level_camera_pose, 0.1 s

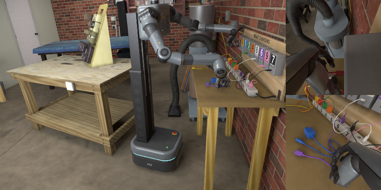R 488 554 1337, -21 94 27, 87 6 48, 0, tips 18 45 108, 25 57 109, 6 45 64, -14 43 56. L 842 414 1961, 34 92 -21, 31 -31 -90, 13, tips 18 -26 108, 26 -67 109, 6 -44 74, -13 -40 67. Base. Camera 1438, -3 39 92, 100 8 0
R622639584479594527587506548000t500500500i500500500m500500500r500500500 L711603740534592479531469410013t500500500i500500500m500500500r500500500 B500500500

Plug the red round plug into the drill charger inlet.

Rt502516489i499485490r500499501 L710603740534592479531469410012t500499500i500501500
